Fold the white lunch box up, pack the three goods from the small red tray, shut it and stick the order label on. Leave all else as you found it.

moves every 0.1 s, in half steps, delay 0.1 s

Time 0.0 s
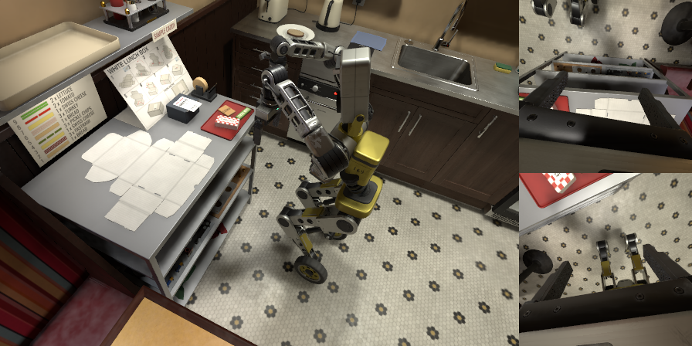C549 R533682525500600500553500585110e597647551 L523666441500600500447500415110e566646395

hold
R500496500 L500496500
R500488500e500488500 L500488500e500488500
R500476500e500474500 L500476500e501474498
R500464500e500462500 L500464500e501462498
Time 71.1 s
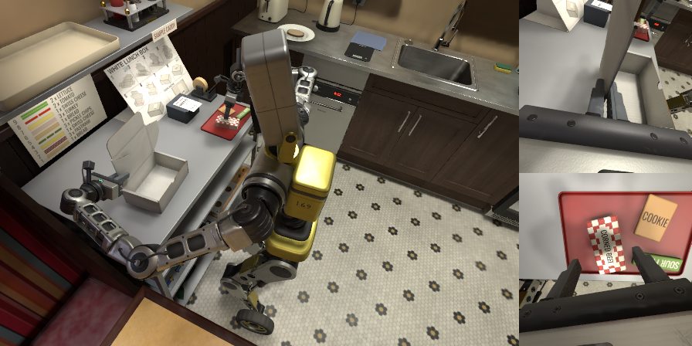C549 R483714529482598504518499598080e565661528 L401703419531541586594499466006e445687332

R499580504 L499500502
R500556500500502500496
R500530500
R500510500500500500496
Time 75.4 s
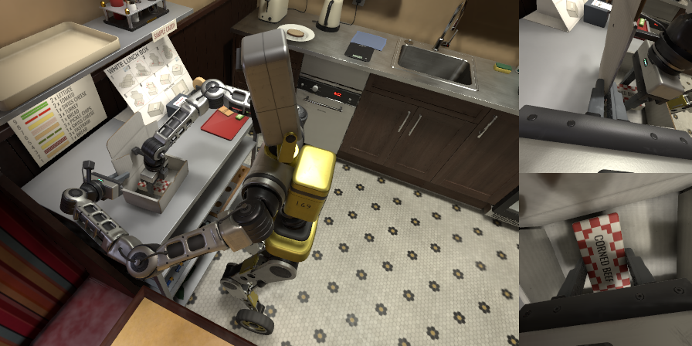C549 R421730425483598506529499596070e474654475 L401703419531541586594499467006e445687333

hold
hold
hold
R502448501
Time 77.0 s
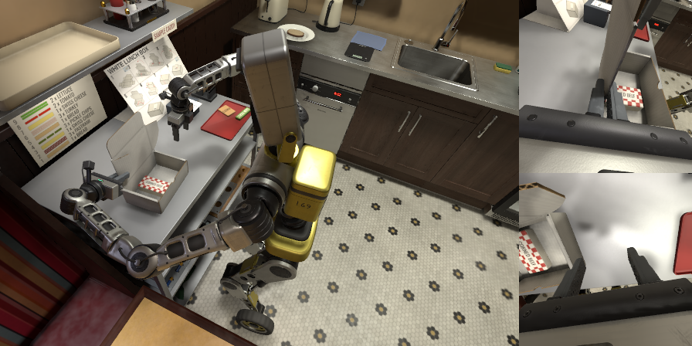C549 R444702478491600503542501591062e510640519 L401703419531541586594499466006e445687333

R583518603497570497496
R583518603497572497500
R582518605496570499496
R584518605496570499500
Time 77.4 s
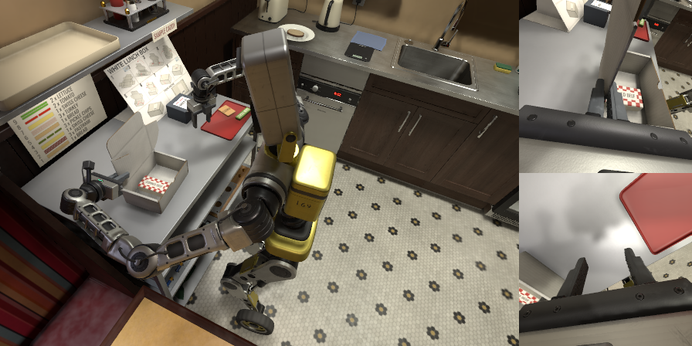C549 R462706501495600504582502558054e534647529 L401703419531541586594499466006e445687333

R583516603497570497500
R583516603497570497500
R582518605499570498500
R582518605499570498500
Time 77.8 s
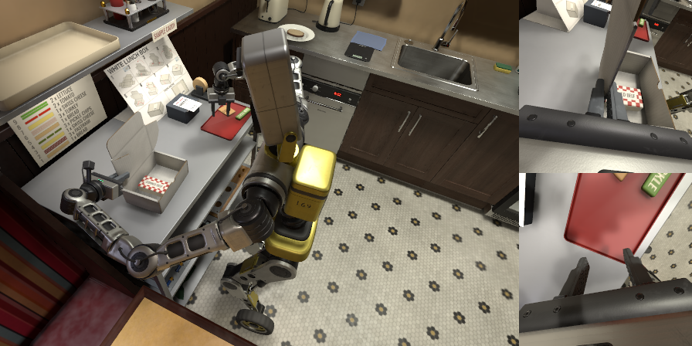C549 R478709520497600503599503515054e551654530 L401703419531541586594499466006e445687333

R581516602496570499500
R583516603496572499500
R578518597497566497500e549528483
R549510560499540498500e526520489
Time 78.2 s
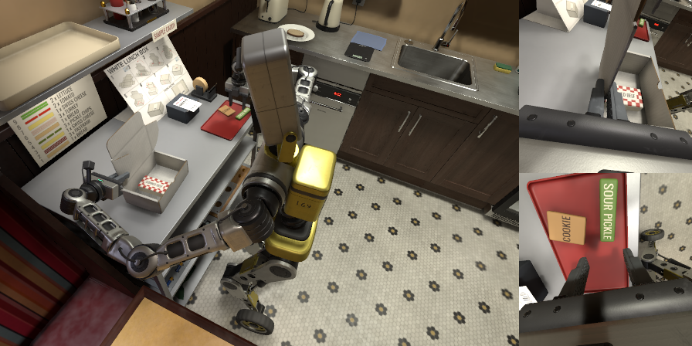C549 R498714545499600501590501457054e569663527 L401703419531541586594499466006e445687333

R515502521500514500500
hold
hold
hold
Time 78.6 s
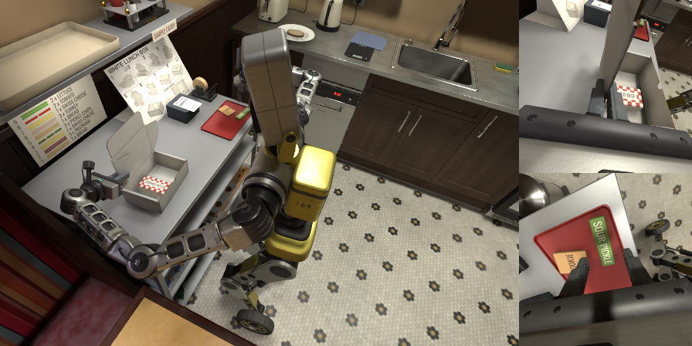C549 R502714550499600500584501446054e570664526 L401703419531541586594499467006e445687333

hold
hold
R498500499
hold
hold
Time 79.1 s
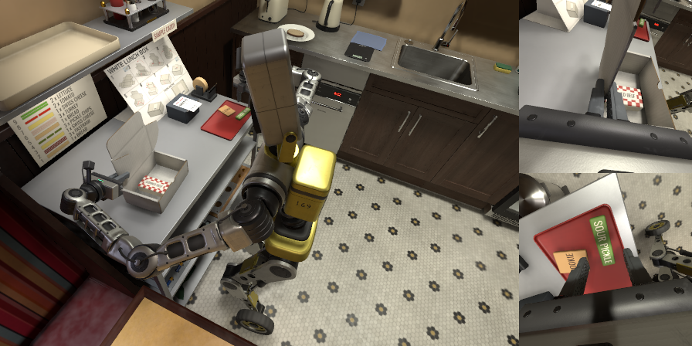C549 R502714550499600500585501447054e570664527 L401703419531541586594499467006e445687333

hold
R498540501500502500500
R495580503
R497580503
R499556502502500501496
